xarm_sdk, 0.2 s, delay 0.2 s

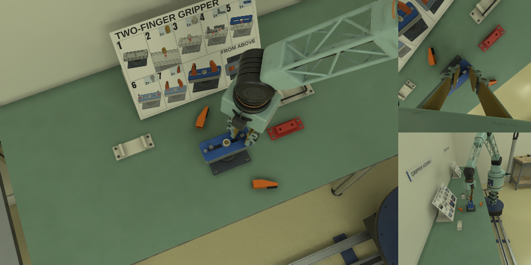R 821 294 102, 1 0 -100, -100 0 -1, 32. Base. Camera 680 740 1244, 20 -31 -93, -85 -52 -1
arm.set_servo_cartesian([820.7, 293.8, 101.9, -179.5, -0.2, -90.2])
arm.set_gripper_position(156)
base.move(0.0, 0.0, 0.0)

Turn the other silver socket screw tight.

arm.set_servo_cartesian([823.1, 269.1, 102.0, -179.0, 0.1, -90.3])
base.move(-0.2, 0.0, 0.0)
